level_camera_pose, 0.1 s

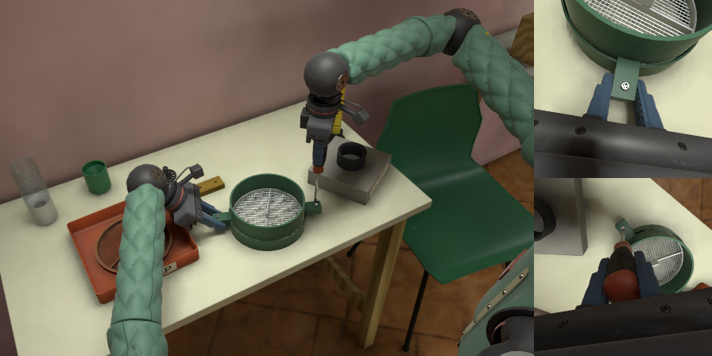R 113 738 865, 0 100 0, -25 0 -97, 29. L -125 914 825, 70 71 12, 17 0 -99, 26. Camera 940, 0 68 73, 100 1 0
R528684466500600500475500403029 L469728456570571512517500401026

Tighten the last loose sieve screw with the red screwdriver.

R528684466500600500475500403000 L469728456570571512517500401000
